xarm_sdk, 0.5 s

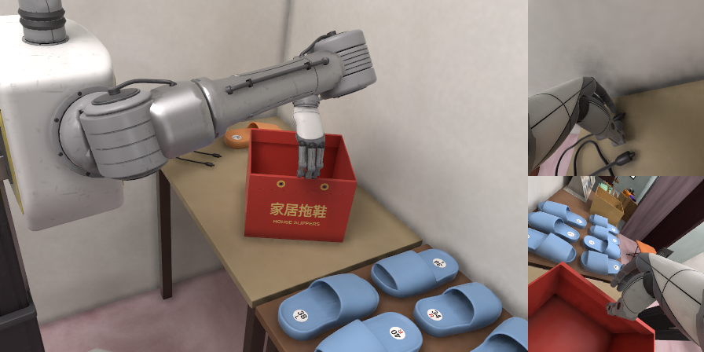R 597 -74 1009, 0 0 -100, -48 -88 0, 32, tips 15 27 134, 25 75 135, 6 75 135, -11 76 131. L 556 549 787, -1 0 -100, 39 -92 0, 8, tips 17 -33 121, 18 -68 122, 7 -47 79, -10 -43 71. Base. Camera -97 -794 1619, 51 66 -55, 82 -56 9
right.set_servo_cartesian([597.0, -74.3, 1008.5, 179.9, 0.0, -28.5])
right.set_gripper_position(259)
right.move_thumb(14.7, 27.1, 134.2)
right.move_index(24.8, 74.9, 135.4)
right.move_middle(6.4, 74.7, 135.1)
right.move_ring(-11.3, 75.7, 131.4)
left.set_servo_cartesian([556.4, 549.4, 787.2, 180.0, 0.4, 22.8])
left.set_gripper_position(69)
left.move_thumb(16.8, -32.8, 121.3)
left.move_index(18.3, -68.3, 122.3)
left.move_middle(6.5, -46.6, 79.1)
left.move_ring(-10.4, -43.3, 70.7)
base.move(0.0, 0.0, 0.0)

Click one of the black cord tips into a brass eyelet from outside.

right.set_servo_cartesian([596.7, -74.7, 1008.8, 179.9, 0.0, -28.5])
right.move_thumb(14.5, 26.8, 134.3)
right.move_index(24.7, 74.2, 135.6)
right.move_middle(6.4, 74.0, 134.4)
left.set_servo_cartesian([556.5, 548.4, 783.2, 179.9, -0.1, 22.4])
left.set_gripper_position(0)
left.move_thumb(18.1, -40.1, 122.4)
left.move_index(19.3, -61.4, 123.6)
left.move_middle(6.5, -47.2, 80.5)
left.move_ring(-11.3, -43.2, 71.7)
base.move(-0.1, -0.1, 0.0)
